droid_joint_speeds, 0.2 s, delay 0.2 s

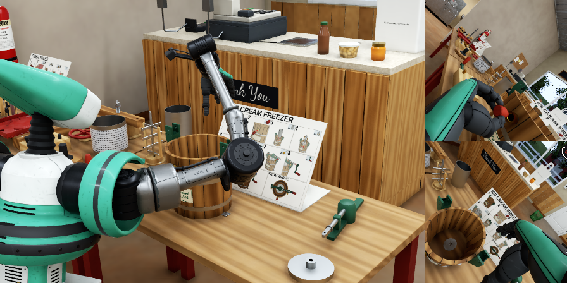R joints 107 52 -43 98 -110 109 -146, 554 -268 382, 0 0 -100, 100 0 0, 96, tips 15 -12 123, 21 106 124, 4 106 125, -13 107 122, -28 104 102. L joints 40 -1 -78 111 -72 -99 151, 455 -103 178, 92 -40 -1, -40 -91 -7, 16, tips 15 -31 124, 24 -61 126, 7 -61 125, -10 -43 56, -22 -41 51. Torso joints 129. Base. Camera -833 -804 846, 87 34 -36, 35 -94 -4

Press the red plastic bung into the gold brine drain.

[0.00, 0.00, 0.00, -0.01, 0.00, 0.00, 0.00, 0.00, 0.000, 0.000, 0.000, 0.000, 0.000, 0.000, 0.000, 0.000, 0.000, 0.000, 0.000, 0.000, 0.000, 0.000, 0.000, 0.10, -0.11, 0.04, -0.23, 0.07, -0.02, 0.09, 0.99, 0.008, -0.070, -0.047, -0.006, 0.035, -0.020, -0.004, 0.035, -0.020, 0.000, 0.000, 0.000, 0.000, 0.000, 0.000, -0.001, 0.000, 0.000, 0.00]
